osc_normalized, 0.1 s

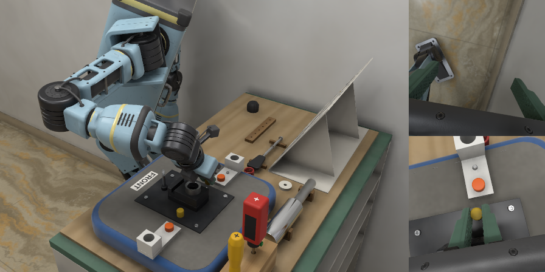R 257 -540 950, 28 46 -84, 86 -51 1, 16. L -24 279 340, -4 9 -100, 50 87 6, 110. Base. Camera 313 -1421 1648, -6 84 -54, 100 7 0

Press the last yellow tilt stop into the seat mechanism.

[-0.003, -0.005, -0.001, 0.001, 0.007, -0.001, 1.00, 0.000, 0.000, 0.000, 0.000, 0.000, 0.000, -1.00, 0.000, 0.000, 0.000]
